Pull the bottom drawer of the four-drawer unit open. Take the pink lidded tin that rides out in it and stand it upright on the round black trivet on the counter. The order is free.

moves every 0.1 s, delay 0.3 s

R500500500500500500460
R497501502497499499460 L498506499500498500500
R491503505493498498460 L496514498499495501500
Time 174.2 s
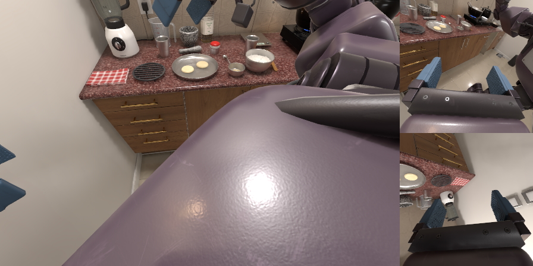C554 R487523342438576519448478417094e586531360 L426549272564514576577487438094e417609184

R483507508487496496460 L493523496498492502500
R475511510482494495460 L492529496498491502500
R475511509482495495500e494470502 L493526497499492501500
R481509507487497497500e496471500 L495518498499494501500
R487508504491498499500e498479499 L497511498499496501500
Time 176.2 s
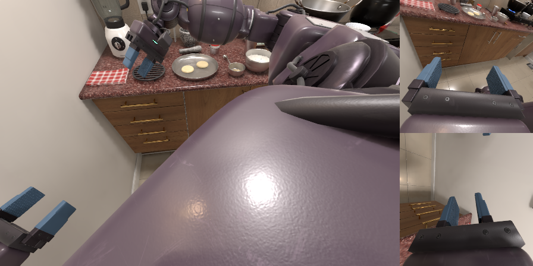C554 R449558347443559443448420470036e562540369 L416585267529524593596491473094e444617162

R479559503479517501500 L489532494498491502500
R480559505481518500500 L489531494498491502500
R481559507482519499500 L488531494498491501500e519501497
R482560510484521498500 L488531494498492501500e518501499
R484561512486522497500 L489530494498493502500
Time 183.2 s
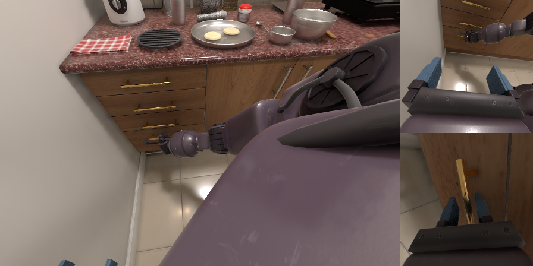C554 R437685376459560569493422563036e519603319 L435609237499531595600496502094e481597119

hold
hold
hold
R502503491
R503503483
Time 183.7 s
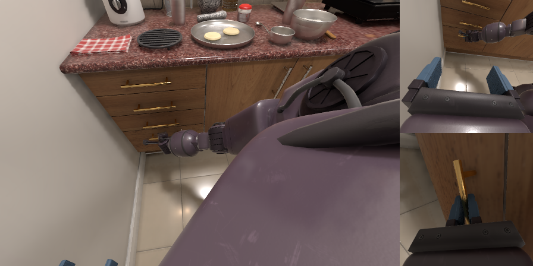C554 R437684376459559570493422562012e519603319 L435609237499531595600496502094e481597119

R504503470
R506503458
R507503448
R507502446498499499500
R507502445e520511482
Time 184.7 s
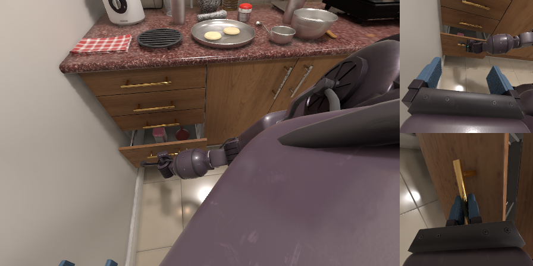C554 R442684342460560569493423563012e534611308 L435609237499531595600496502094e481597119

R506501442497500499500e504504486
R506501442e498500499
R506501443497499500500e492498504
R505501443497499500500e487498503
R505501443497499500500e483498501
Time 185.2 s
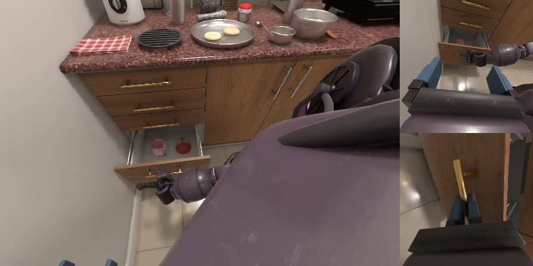C554 R446684314460563567492425566012e539615297 L435609237499531595600496502094e481597119

R505501443497499500500e483500494
R505501442497499500500e480500490
R505501442497499500500e480501486
R504501447497499500500e480500485
R504501454e483500484
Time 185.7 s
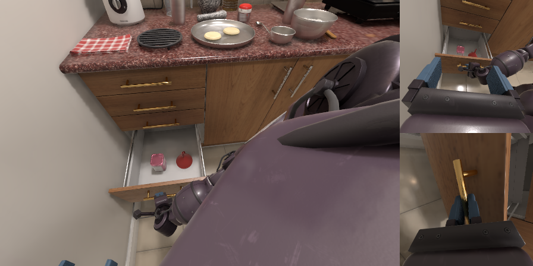C554 R449685287461565565492427568012e533614298 L435609237499531595600496502094e481597119

R502501465498499500500e486500487
R501500475e491500489
R499500486
hold
hold
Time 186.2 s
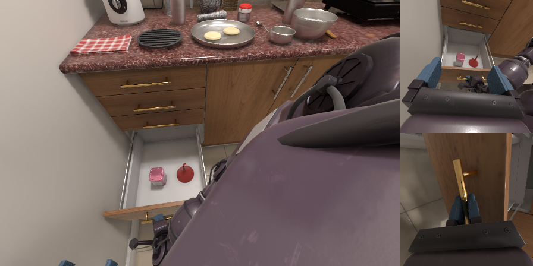C554 R452685265461567564492429570012e524614291 L435609237499531595600496502094e481597119

hold
R498500497499499500524
hold
hold
hold
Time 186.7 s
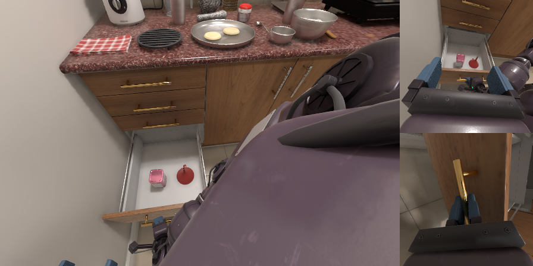C554 R452685263461567563492429570012e524614289 L435609237499531595600496502094e481597119

hold
hold
Re497499502
Re492498506
Re487496508
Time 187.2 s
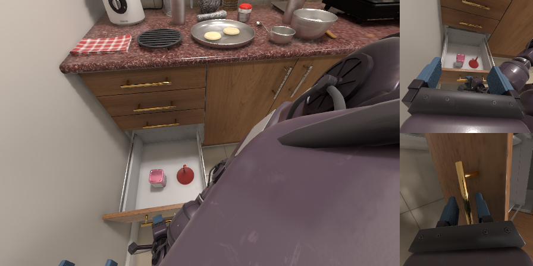C554 R452685263460567562491429570036e523614289 L435609237499531595600496502094e481597119

R501500499e487496508
R503494494e493497505
R507488489499500500500
R506479490496499499500
R504473496493498498500
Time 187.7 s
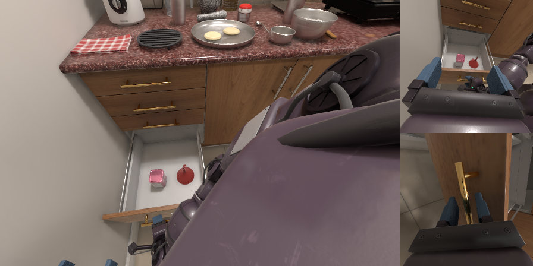C554 R452684262460567563491429570036e519613292 L435609237499531595600496502094e481597119

R499465507489497497500
R495462518485496497540e509489544
R491464529483497499540e510484551
R491469537482498502540e514481551
R491477543483499504540e519479549
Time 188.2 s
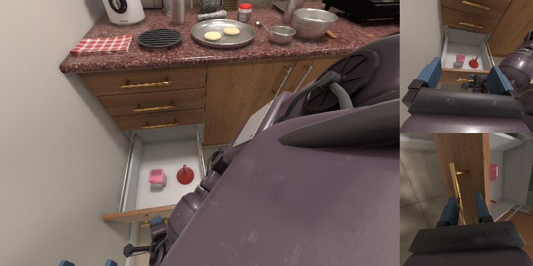C554 R454671261460576552487439578036e522612300 L435609237499531595600496502094e481597119

R490485547483500505540e521477546
R490494548484501507540e522477541
R490501549484501509534
R491509549485502510500
R491515548486502511500
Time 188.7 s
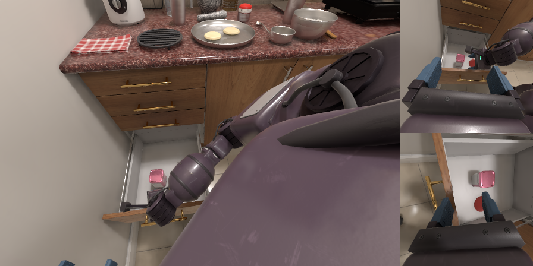C554 R449658281455586525487466593067e530602325 L435609237499531595600496502094e481597119

R492522544488503512500
R493529541489503513500
R493536535490503514500
R494539529492504514500
R496539519494504513500
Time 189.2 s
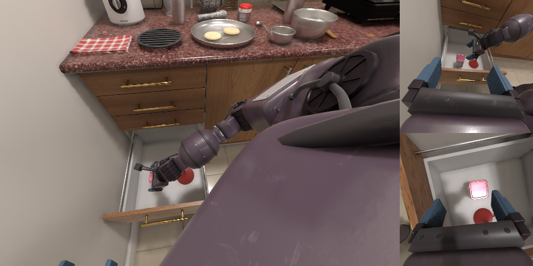C554 R444665306439579507495488599094e542593338 L435609237499531595600496502094e481597119

R498535512496503511500
R499528506498502508500
R500520502499501505500
R500511500500501503500
R501505499500501501500
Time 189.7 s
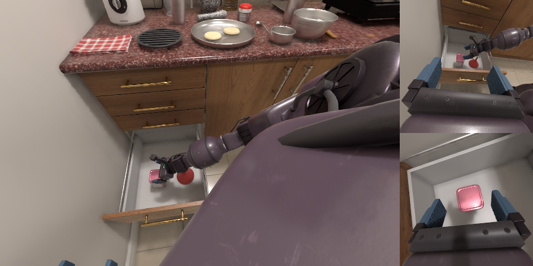C554 R441683318423564502503500600094e547602326 L435609237499531595600496502094e481597119

R500501499
hold
R499501500
R497508499
R495517500500500499500
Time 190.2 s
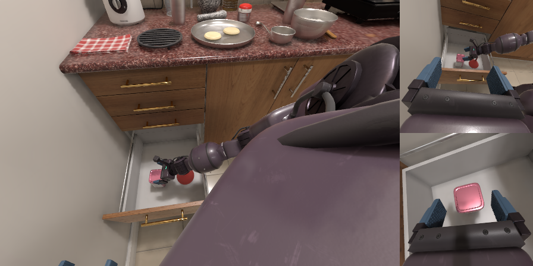C554 R441687319421561502504501600094e547607318 L435609237499531595600496502094e481597119

R494524500
R493525501
R494526499
R493525500
R495523500
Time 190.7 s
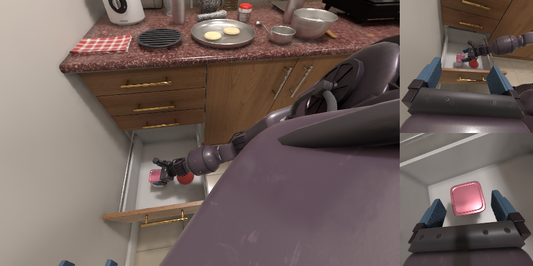C554 R439694319421561502504501600094e542609315 L435609237499531595600496502094e481597119

R497517500
R499510500
hold
hold
R500500500500500499466
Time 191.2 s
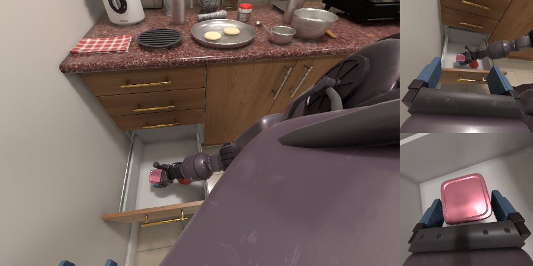C554 R437705319421561503504501600094e529612304 L435609237499531595600496502094e481597119

hold
hold
hold
hold
hold
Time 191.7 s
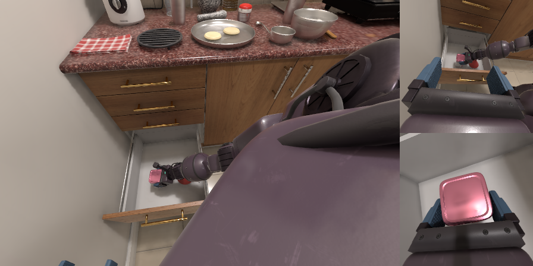C554 R436706319422562503504501600083e528612304 L435609237499531595600496502094e481597119

R500493501500500500490
R500485503500500500490
R500475505500500501490
R501469505
R503466505
R504465504
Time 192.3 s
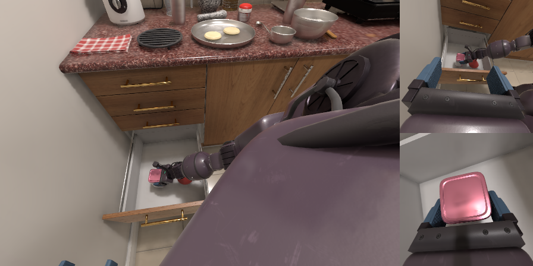C554 R436703319422562503504501600081e531611306 L435609237499531595600496502094e481597119

R505471501
R505479499
R503489499
hold
hold
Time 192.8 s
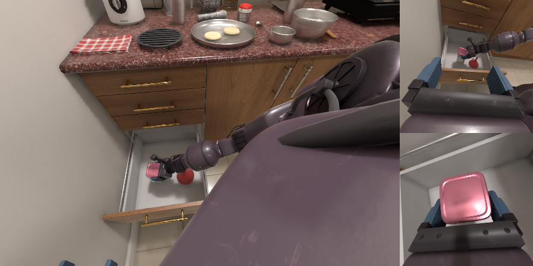C554 R438687321422562503504501600081e543605321 L435609237499531595600496502094e481597119

hold
R501491502500502500500
R502480504500503500500
R504468506500504500500e514486519
R505459507500504501500e516482524
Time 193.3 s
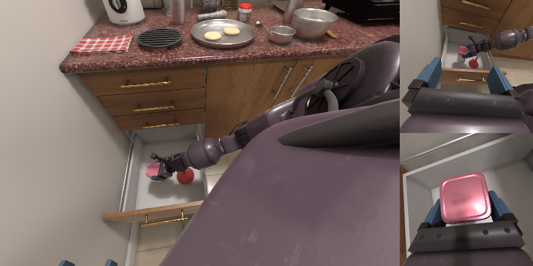C554 R439684321421562502504501600081e545604323 L435609237499531595600496502094e481597119

R506451509500504501500e519479526
R508447510500504500500e519477527
R507444510500503500500e517474527
R507444510500503501500e514472526
R507444510
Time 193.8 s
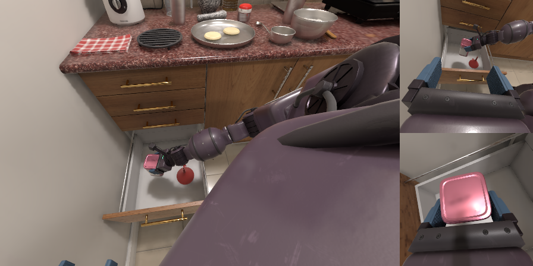C554 R441664324422562508511501599081e552597332 L435609237499531595600496502094e481597119

R507445510500502501500
R507444510
R507444510500501500500
R506444511e506461525
R506444511e505458524
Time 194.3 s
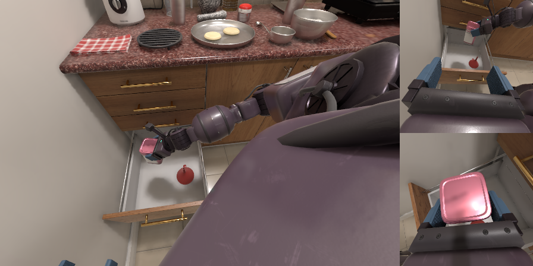C554 R445635329422562512516501599081e560582346 L435609237499531595600496502094e481597119

R506444511e505456521
R506443511e506455518
R506444511e506453516
R506445512e506450514
R506445513e507447511
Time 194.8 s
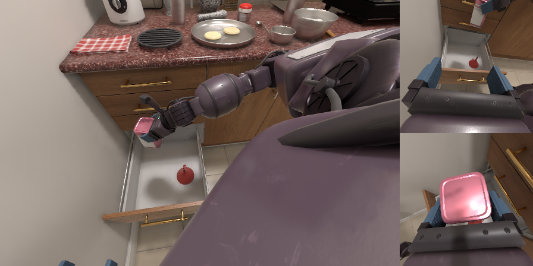C554 R449606334423562512516501599081e564562358 L435609237499531595600496502094e481597119

R506444513e508446507
R505444514500501501500e507445503
R505445514
R505445515501502500500
R505446517501502500500
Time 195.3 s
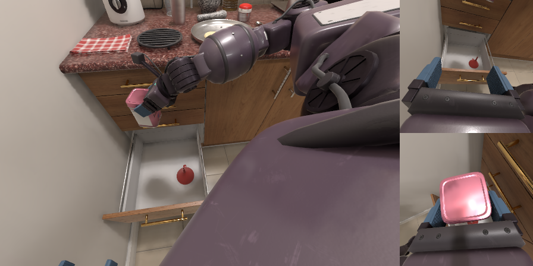C554 R452580340423562512516501599081e567535365 L435609237499531595600496502094e481597119

R505446519500503500500
R505446521500503501500
R504448524500504501500
R503450529500505500500
R503454534500506500500
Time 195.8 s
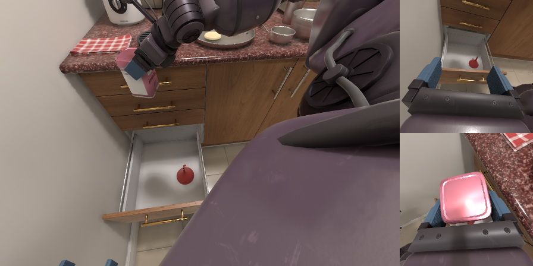C554 R455549349423562515520501598081e573507363 L435609237499531595600496502094e481597119

R503457538501507501500
R503466545501508501500
R502474551500509500500
R502486556500510500500
R502495557500511500500
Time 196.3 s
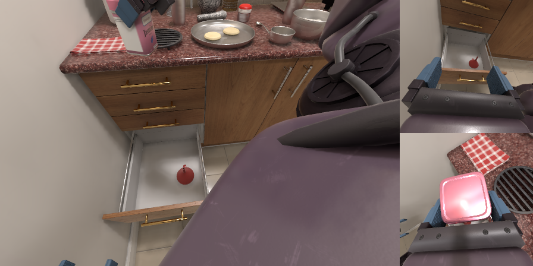C554 R457525366425562523530501595081e578491356 L435609237499531595600496502094e481597119

R503504557500513500500
R503510556500514500500
R502513549501513500500
R502512540501512500500e489522509
R502509529501509500500e491514506
